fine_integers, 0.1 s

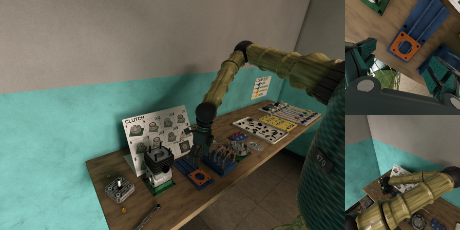R 461 -292 146, 1 0 -100, -35 -94 -1, 104. Base. Camera 453 347 642, 21 -89 -41, -97 -24 4
46146,-29222,14565,-30855,5546,-192,10397,0,0,0

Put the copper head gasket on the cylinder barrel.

44736,-29825,10232,-30010,9141,-63,10399,-11,0,-6
